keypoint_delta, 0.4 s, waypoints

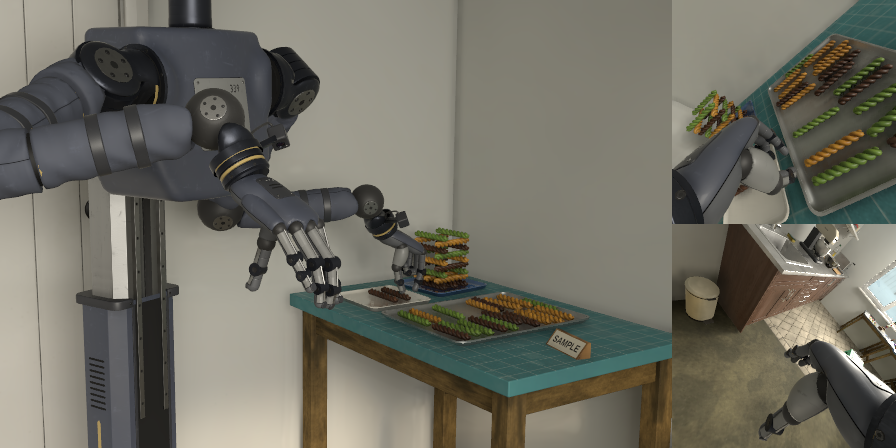R -50 257 1095, 0 100 0, 82 0 -57, 96, tips 15 -12 123, 21 106 124, 4 106 125, -13 107 122, -28 104 102. L 162 477 2051, 0 100 0, -83 0 -55, 10, tips 15 -29 124, 15 -65 126, 6 -43 73, -10 -40 63, -22 -40 57. Base. Camera 541, 0 16 99, 100 0 0

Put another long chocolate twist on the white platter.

R500500500 L563512349496501497503501503t500499500i500500500m500500501r500500503l501501502 B500500500
